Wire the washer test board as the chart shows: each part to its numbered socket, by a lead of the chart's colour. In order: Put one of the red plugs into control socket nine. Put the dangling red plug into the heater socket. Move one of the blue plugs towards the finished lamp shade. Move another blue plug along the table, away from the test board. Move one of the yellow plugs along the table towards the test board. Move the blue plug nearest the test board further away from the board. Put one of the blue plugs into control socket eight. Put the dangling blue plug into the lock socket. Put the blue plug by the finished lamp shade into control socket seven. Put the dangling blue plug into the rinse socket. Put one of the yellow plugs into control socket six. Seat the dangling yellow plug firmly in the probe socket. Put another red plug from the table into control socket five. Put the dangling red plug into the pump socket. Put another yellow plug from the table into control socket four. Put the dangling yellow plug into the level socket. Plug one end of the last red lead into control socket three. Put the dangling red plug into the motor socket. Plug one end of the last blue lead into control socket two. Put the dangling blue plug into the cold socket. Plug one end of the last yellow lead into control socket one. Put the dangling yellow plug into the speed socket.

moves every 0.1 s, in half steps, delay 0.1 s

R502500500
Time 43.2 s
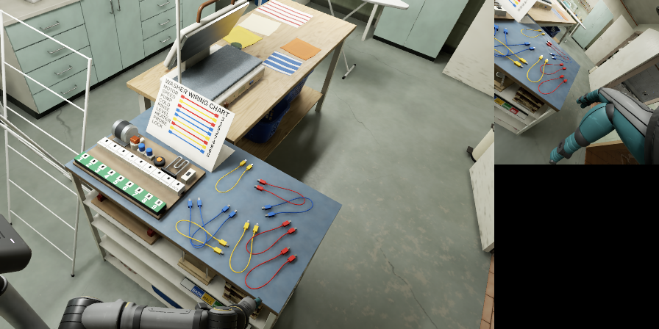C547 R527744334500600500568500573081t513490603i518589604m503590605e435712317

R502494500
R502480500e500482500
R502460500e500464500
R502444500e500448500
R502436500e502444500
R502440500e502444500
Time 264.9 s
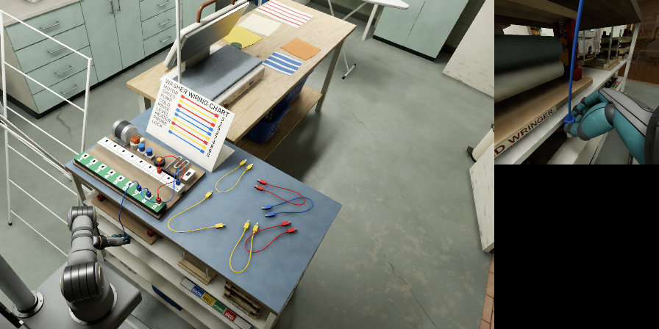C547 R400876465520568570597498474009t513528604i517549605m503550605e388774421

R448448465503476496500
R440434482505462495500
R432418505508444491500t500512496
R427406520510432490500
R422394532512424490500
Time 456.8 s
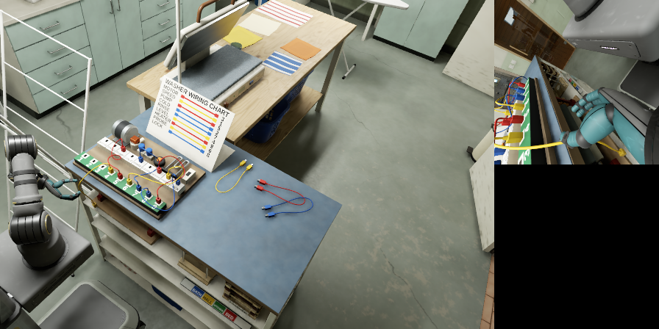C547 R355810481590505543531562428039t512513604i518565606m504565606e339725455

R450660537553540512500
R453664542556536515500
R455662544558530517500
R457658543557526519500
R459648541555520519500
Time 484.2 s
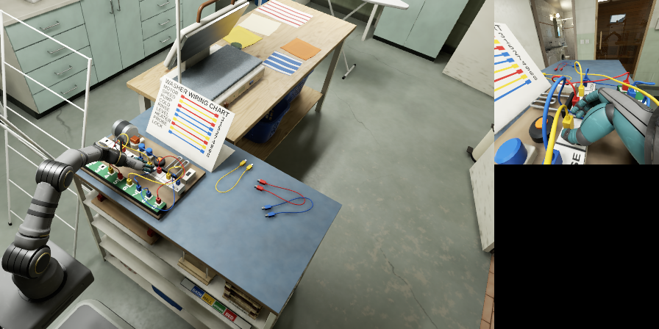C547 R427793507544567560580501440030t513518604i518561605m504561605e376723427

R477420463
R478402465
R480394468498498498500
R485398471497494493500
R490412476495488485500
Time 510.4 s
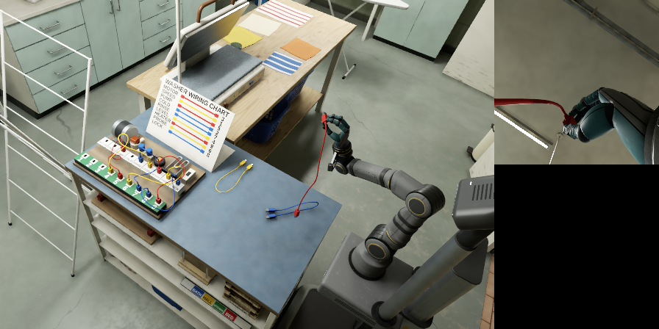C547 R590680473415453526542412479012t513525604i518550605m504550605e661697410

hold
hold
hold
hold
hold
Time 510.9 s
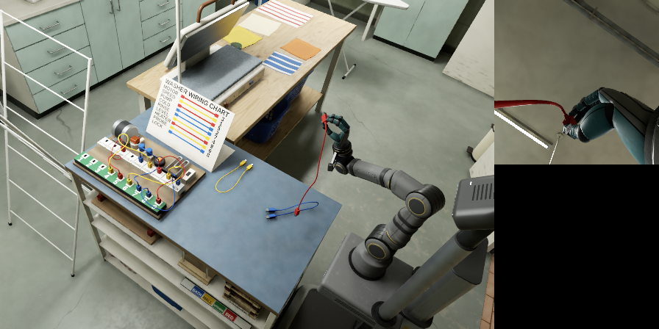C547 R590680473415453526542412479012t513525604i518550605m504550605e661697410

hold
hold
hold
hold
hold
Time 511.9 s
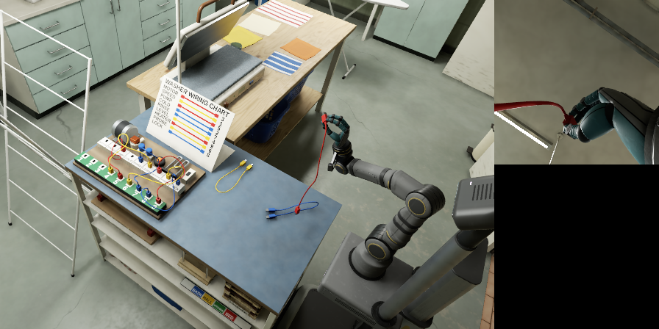C547 R590680473415453526542412479012t513525604i518550605m504550605e661697410

hold
hold
hold
hold
hold
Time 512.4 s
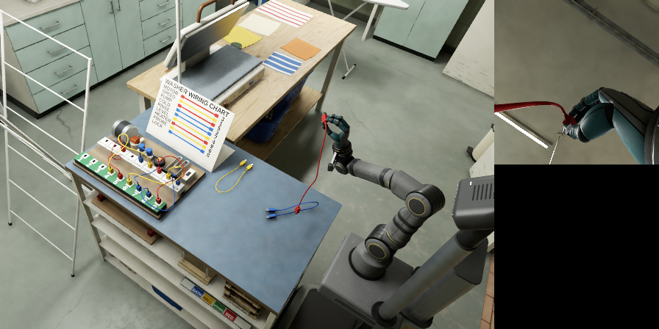C547 R590680473415453526542412479012t513525604i518550605m504550605e661697410

Ri499493498
hold
hold
hold
hold
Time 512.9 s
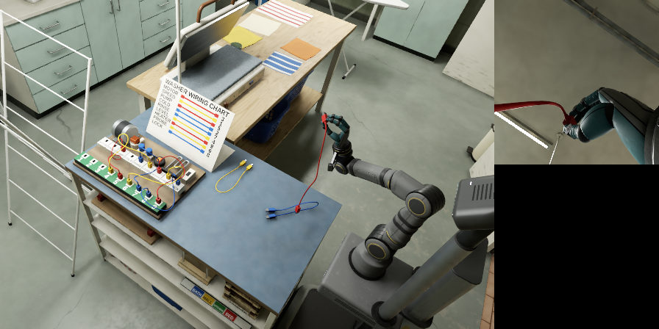C547 R590680473415453526542412479012t513525604i517550606m504550605e661697410

hold
hold
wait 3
B499501498
B496504493
B491508485
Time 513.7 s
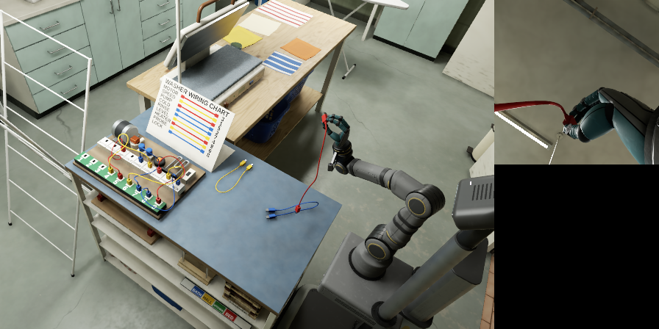C547 R590680473416453526542412479012t513525604i517550606m504550605e661697410

B487512477
B483516470
B480520463
B476524457
B472527450
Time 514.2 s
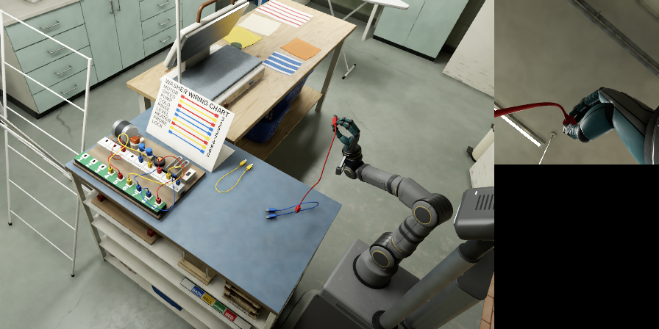C547 R599680470419453535540412475012t513525604i517550606m504550605e664697401

B469531444
B466534438
B464538432
Rt500513496m500494497 B461541427
B459543423
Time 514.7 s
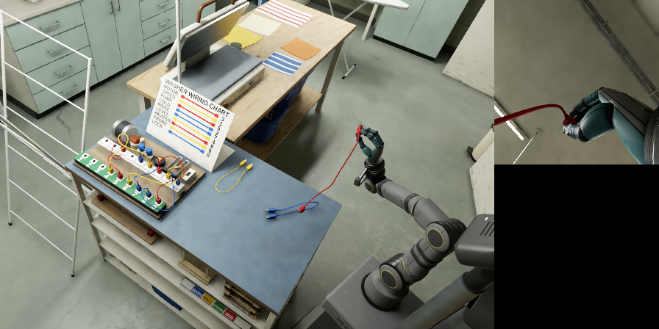C547 R619680460428453551534412467012t513525604i517550606m504550605e667697380

B457545420
R500500502 B455547416
B454549413
B453550411
B452551410
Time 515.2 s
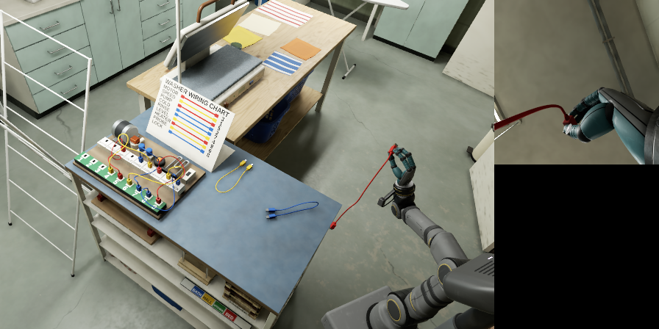C547 R641680439445453570523412459012t513525604i517550606m504550605e664697350

B451552409
B452552409
B452551409
B453551410
B453550412
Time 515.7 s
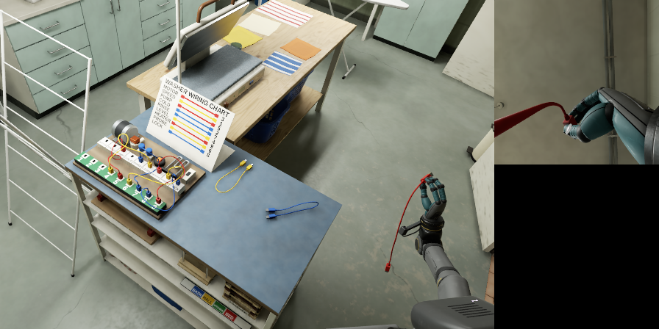C547 R657680411470453583508412454012t513525604i517550606m504550605e651697319

B454549414
B456546417
B458545420
B460542424
B462540429
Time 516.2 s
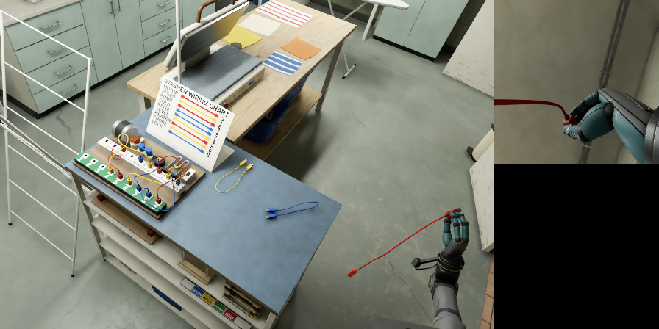C547 R663680382496453588495412453012t513525604i517550606m504550605e631697295

B464536434
B467533439
B470530445
B473527452
B477523459
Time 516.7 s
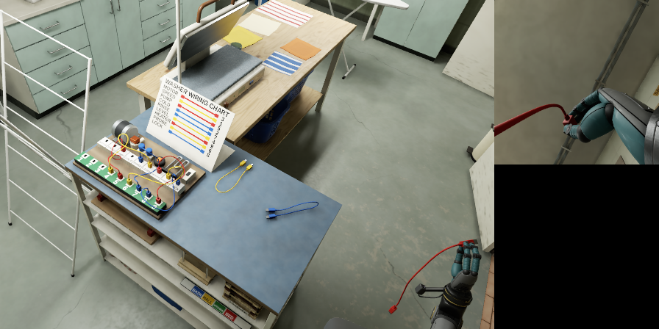C547 R662680360515453587485412455012t513525604i517550606m504550605e611697282

B481519465
B485515472
B488511479
B492507487
hold
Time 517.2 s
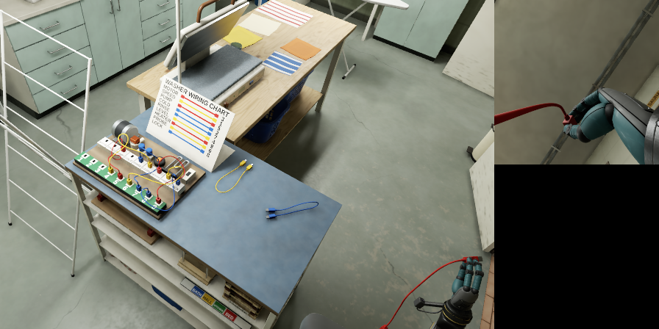C547 R660680350524453585480412457012t513525604i517550606m504550605e600697277

B499503499
B500506500
B499511500
B498517501
B497522501
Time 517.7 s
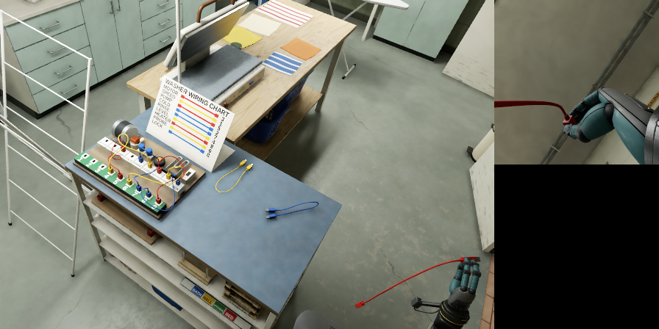C547 R657680350524453585480412457012t513525604i517550606m504550605e597697277

B497527500
B496532500
B495537500
B494541500
B494545500
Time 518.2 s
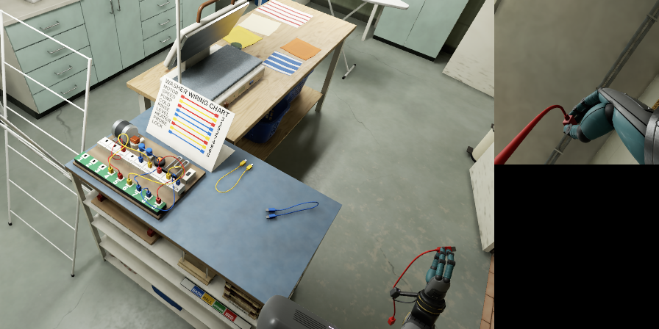C547 R643680357524453585480412457012t513525604i517550606m504550605e583697283

B494550501
B494554501
B493557500
B492561500
B491564501
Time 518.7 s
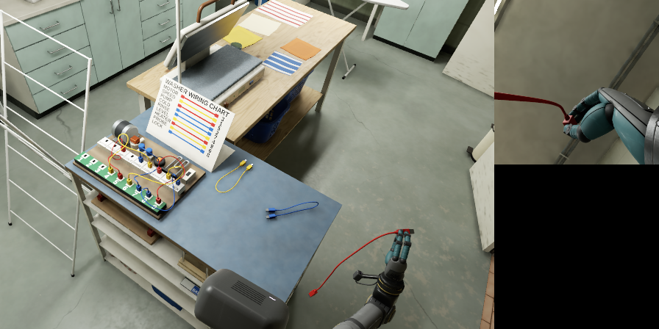C547 R619680368524453585480412457012t513525604i517550606m504550605e560697294

B491567501
B491570500
B491573500
B491575501
B490576501
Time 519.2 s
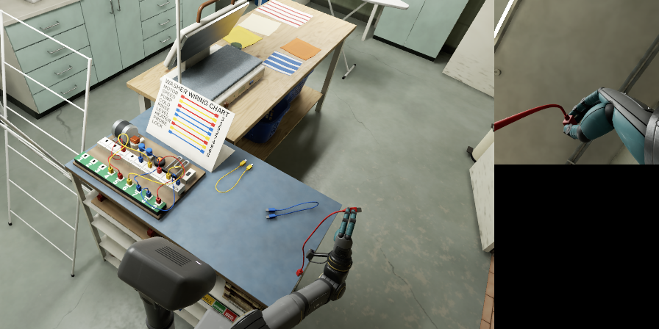C547 R586680382524453585480412457012t513525604i517550606m504550605e529697308

B490578501
B490579500
B490580500
B489580500
B489581501
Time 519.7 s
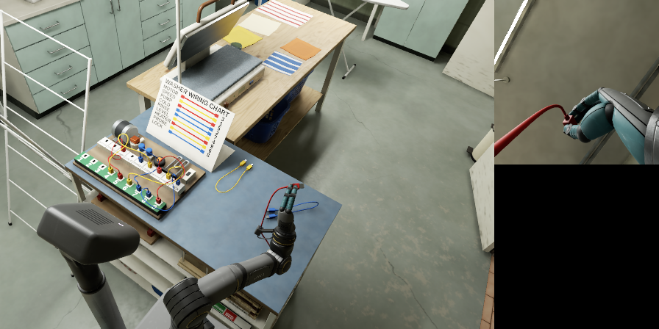C547 R550680399524453585480412457012t513525604i517550606m504550605e492697324

B490581501
B490580501
B490579500
B490578500
B490576501
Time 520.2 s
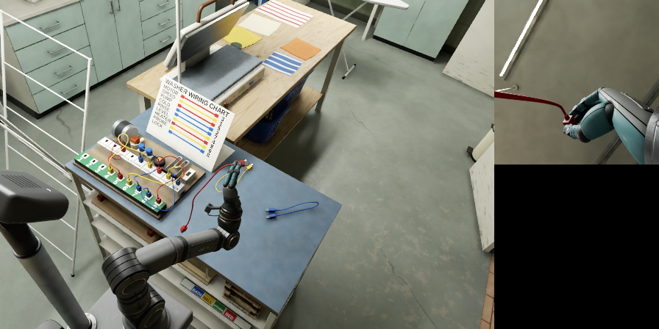C547 R512680415524453585480412457012t513525604i517550606m504550605e455697340

B490574501
B491573501
B491571500
B491568500
B492564500
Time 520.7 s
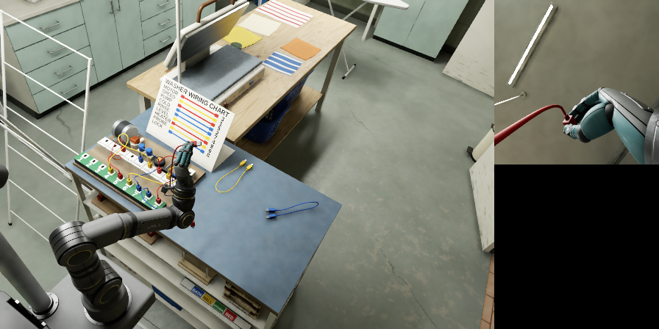C547 R478680431523453585480412457012t513525604i517550606m504550605e420697355

B492561501
B493558501
B493554501
B494550500
B494546500
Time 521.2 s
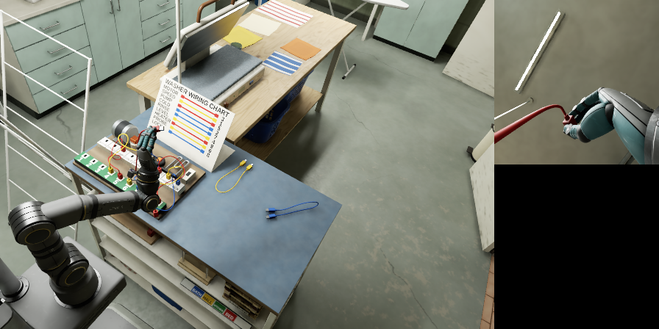C547 R450680443523453585480412457012t513525604i517550606m504550605e392697368

B494542500
B495537500
B496532500
B497527500
B497522501
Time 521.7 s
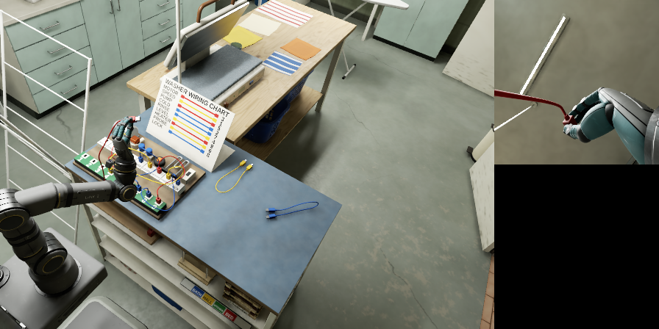C547 R432680450523453585480412457012t513525604i517550606m504550605e373697376

B498518501
B498513500
B499507500
hold
hold
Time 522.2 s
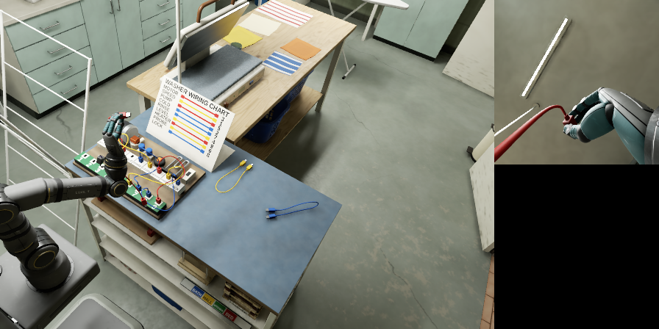C547 R425680453523453585480412457012t513525604i517550606m504550605e366697379

hold
hold
hold
hold
hold
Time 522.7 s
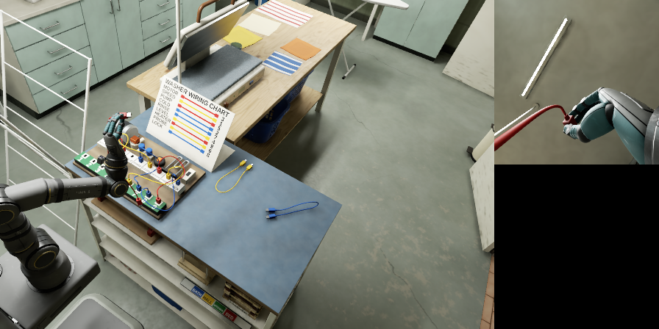C547 R426680453523453585480412457012t513525604i517550606m504550605e366697379

Rt499513496
hold
hold
hold
hold
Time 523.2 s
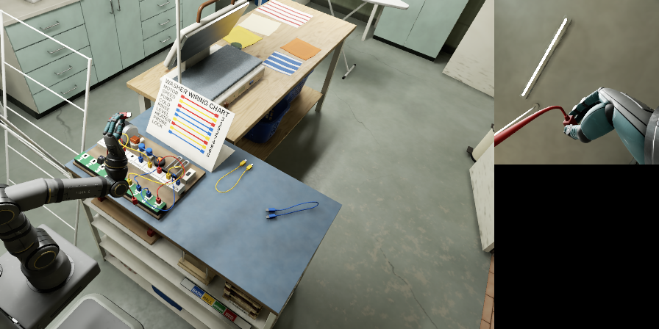C547 R426680453523453585480412457012t511525604i517550606m504550605e366697379

hold
hold
hold
hold
hold
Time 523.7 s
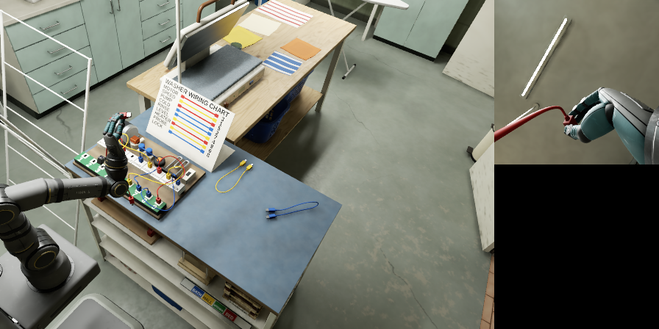C547 R426680453523453585480412457012t511525604i517550606m504550605e366697379

Rt502513496
hold
hold
hold
hold
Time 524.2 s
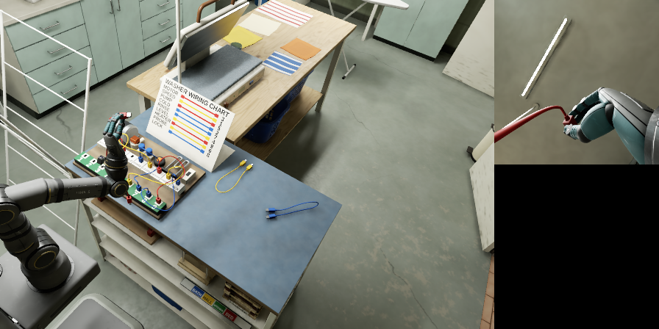C547 R426680453523453585480412457012t512525604i517550606m504550605e366697379

hold
hold
hold
hold
hold
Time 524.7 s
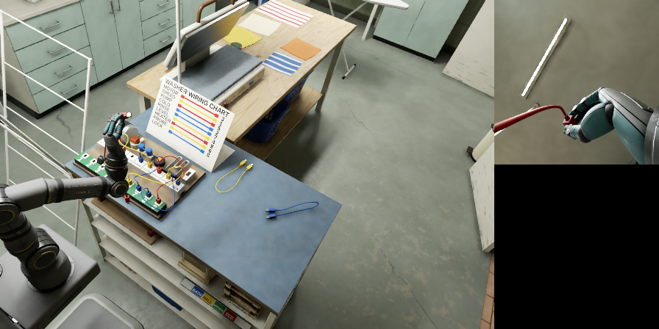C547 R426680453523453585480412457012t512525604i517550606m504550605e366697379

hold
hold
hold
R490512510509500514500
R477524522517498530500
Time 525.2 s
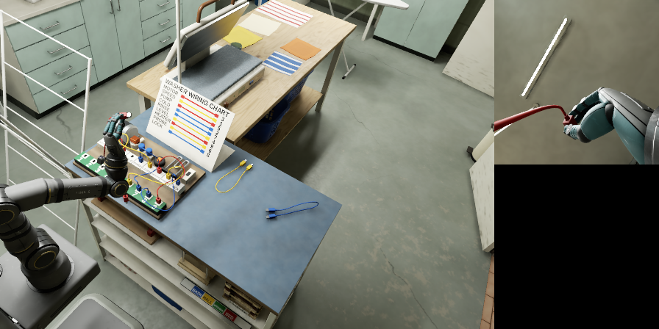C547 R426680453523453585481412457012t512525604i517550606m504550605e366697379

R461538535525498550500
R451550541529500561500
R441558541527500570500
R435566538524502576500t502515495i500492497
R431570531517500581500t502517495i500490497m500493497
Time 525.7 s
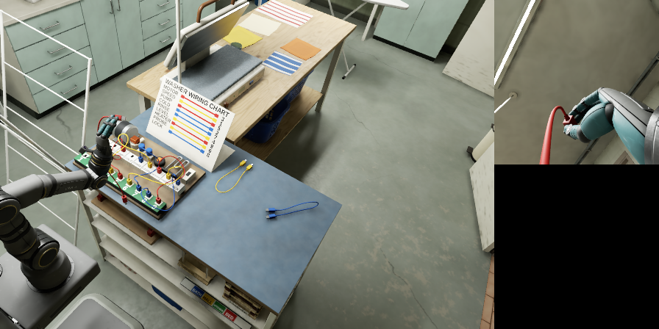C547 R418689460540450577512420442012t512525604i517550606m504550605e365697378

R428574525512500582500t502519494i500489496m500492496
R427578520506498583500
R424580514500498584500m501492496
R424582512496496583500
R425582508492494584500
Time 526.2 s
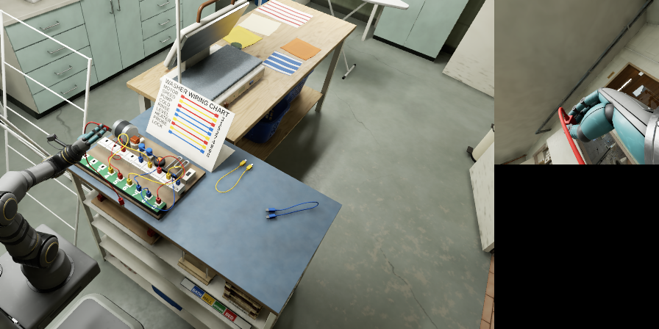C547 R403705464562474574552443437012t512525604i518549606m504550604e364698376

R425582506490494584500
R428582504488494583500
R430580505488496581500
R436576504487496575500
R444562503488496563500
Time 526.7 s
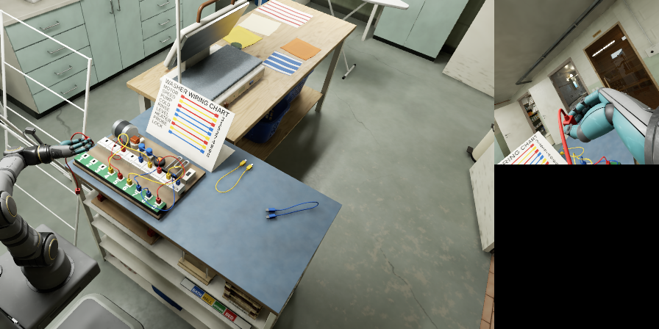C547 R388722465562515577578477442012t512525604i518549606m504550605e365698375

R457548502490498551500
R471532501491498535500
R484520501493500523500
R492512500t503516495i499492497m500493497
R498504500499500506500t503513496i499493498m500494498
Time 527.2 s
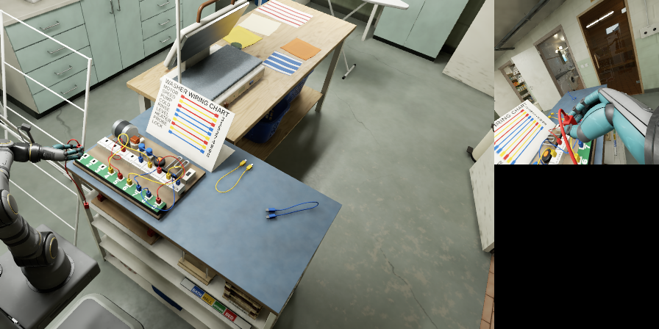C547 R380731465553537576583497444012t512525604i518549606m504550605e366698375

R502502500t503514496
Rt502514496
Rt500514496i500490496m500496499
hold
hold
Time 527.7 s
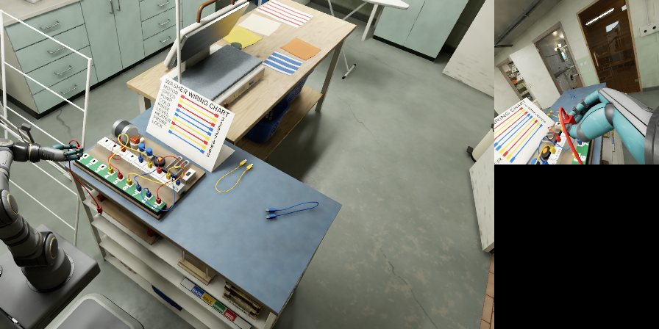C547 R380732465552538576583499444012t513525605i518549606m504550605e366698375

hold
hold
hold
hold
hold
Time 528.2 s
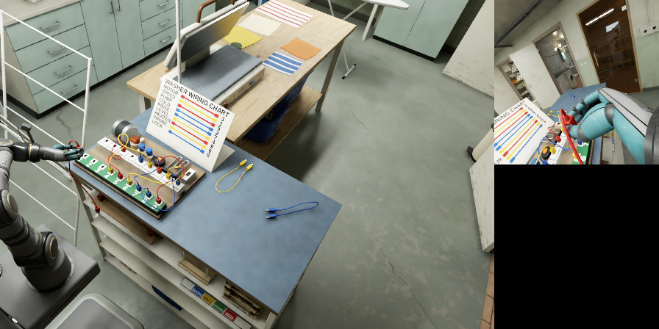C547 R380732465552538576583499444012t512525605i518549605m504550606e366698375

hold
hold
hold
hold
hold
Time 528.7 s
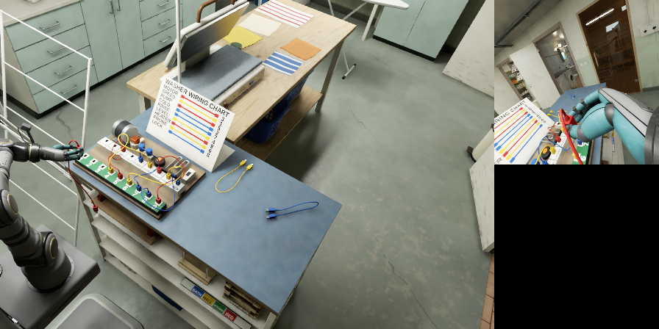C547 R380732465552538576583499444012t512525605i518549605m504550606e366698375

hold
hold
hold
hold
hold
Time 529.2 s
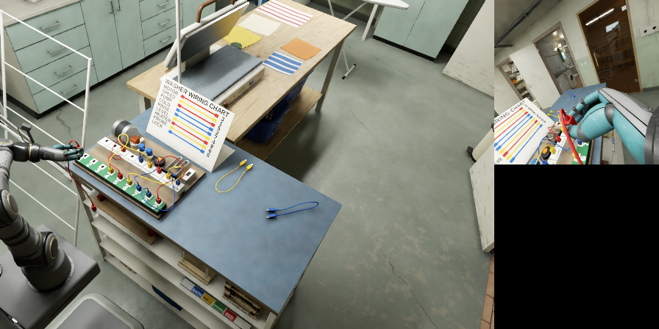C547 R380732465552538576583499444012t512525605i518549605m504550606e366698375

hold
hold
hold
hold
hold
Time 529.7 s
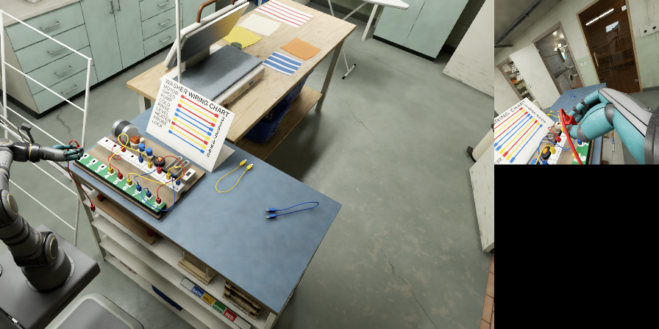C547 R380732465552538576583499444012t512525605i518549605m504550606e366698375

hold
hold
hold
hold
hold
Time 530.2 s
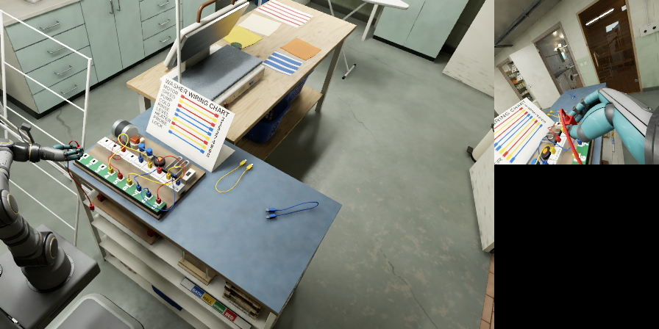C547 R380732465552538576583499444012t512525605i518549605m504550606e366698375

hold
hold
hold
hold
hold
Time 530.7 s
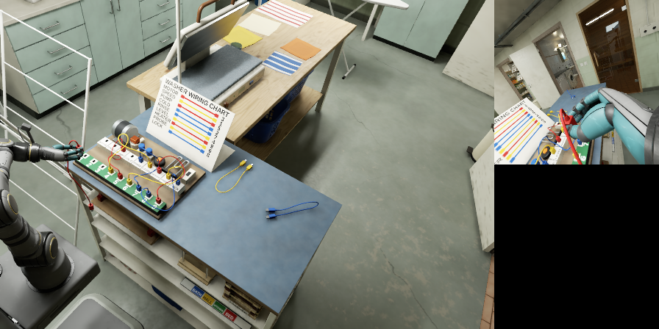C547 R380732465552538576583499444012t512525605i518549605m504550606e366698375

hold
hold
hold
hold
hold
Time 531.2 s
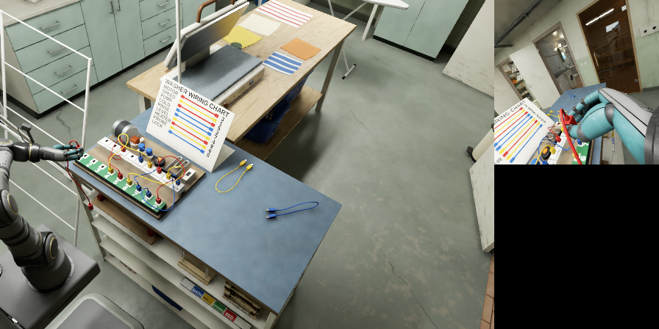C547 R380732465552538576583499444012t512525605i518549605m504550606e366698375

hold
hold
R498526500
R492556498500498500500
R486588499500496500500
R484606499
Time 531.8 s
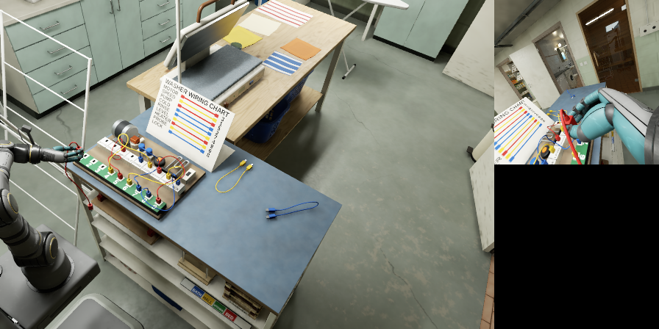C547 R379735465552538577583499444012t512525605i518549605m504550606e365698376

R487616506500496502500t502515496i499490497m500495498
R493620513500496502500t502517495i499489496m500494497
R502616529t503518494i499487495
R510608543t503519493m500493497
R516598554
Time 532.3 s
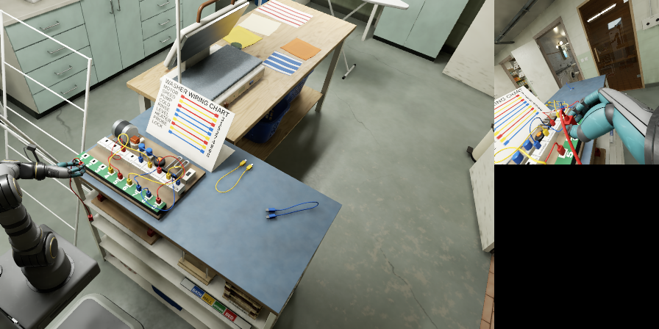C547 R376758467550537578584499446012t512525605i518549606m504550605e363697390

R518588563
R517572569
R514556574
R509540579
R506532583
